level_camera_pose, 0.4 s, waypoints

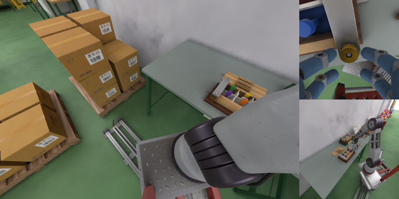R 538 421 151, -10 99 -7, 58 0 -82, 35, tips 18 -25 147, 18 26 147, -18 25 147, -18 -25 146. Base. Camera 519, 0 83 56, 100 0 0
R635605288490599493558500418035t500500500i500500500m500500500r500500500 B500500500

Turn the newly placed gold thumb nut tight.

R638605286499599488600500496036t500499500 B501500500
